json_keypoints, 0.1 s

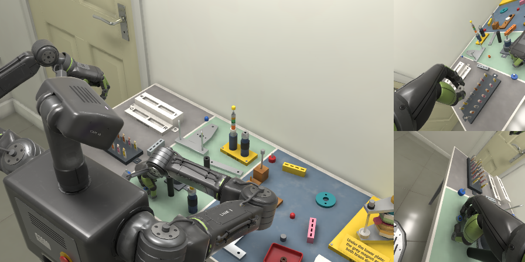R 344 150 796, 0 0 -100, 36 93 0, 17, tips 17 25 107, 17 69 107, 6 43 74, -10 40 67, -21 39 60. L 405 398 1000, 6 -4 -100, -88 46 -7, 10, tips 15 -34 124, 23 -59 125, 6 -60 125, -10 -43 56, -22 -42 51. Base. Camera -405 -712 1926, 59 51 -62, 63 -77 -3
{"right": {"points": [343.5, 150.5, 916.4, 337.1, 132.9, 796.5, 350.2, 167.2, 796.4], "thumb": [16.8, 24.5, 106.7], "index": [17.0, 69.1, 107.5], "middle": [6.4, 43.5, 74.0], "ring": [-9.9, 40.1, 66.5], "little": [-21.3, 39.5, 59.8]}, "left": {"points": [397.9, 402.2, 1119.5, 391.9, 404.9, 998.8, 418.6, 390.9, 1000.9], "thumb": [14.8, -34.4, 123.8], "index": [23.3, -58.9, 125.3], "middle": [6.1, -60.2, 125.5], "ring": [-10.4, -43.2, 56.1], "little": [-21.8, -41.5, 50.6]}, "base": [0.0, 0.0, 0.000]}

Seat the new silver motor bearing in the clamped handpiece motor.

{"right": {"points": [343.7, 150.5, 915.4, 337.5, 133.6, 795.4, 350.2, 166.6, 795.3], "thumb": [17.3, 27.0, 106.7], "index": [17.2, 66.6, 107.9], "middle": [6.4, 43.5, 73.8], "ring": [-9.9, 40.1, 66.6], "little": [-21.1, 39.5, 59.9]}, "left": {"points": [398.0, 402.1, 1119.6, 396.5, 402.3, 999.2, 414.2, 393.1, 1000.6], "thumb": [16.5, -47.5, 119.7], "index": [22.3, -51.1, 122.2], "middle": [6.0, -53.3, 122.6], "ring": [-10.6, -43.5, 56.0], "little": [-21.4, -41.5, 50.6]}}
